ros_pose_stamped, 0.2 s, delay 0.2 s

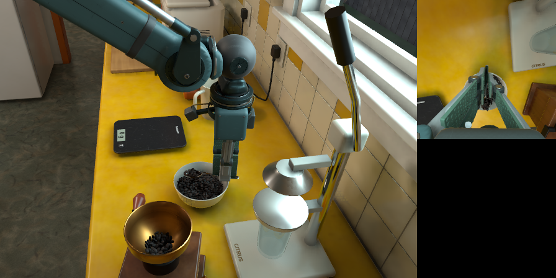R 902 -32 94, 0 0 -100, -19 -98 0, 7. Camera 721 -634 682, 17 77 -61, 98 -20 3
pose: {position: {x: 0.9023, y: -0.0317, z: 0.0944}, orientation: {x: -0.995, y: 0.097, z: -0.001, w: 0.001}}
gripper: {position: 0.0072}

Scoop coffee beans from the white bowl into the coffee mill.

pose: {position: {x: 0.9006, y: -0.0379, z: 0.1102}, orientation: {x: -0.995, y: 0.097, z: 0.005, w: 0.003}}
gripper: {position: 0.0000}
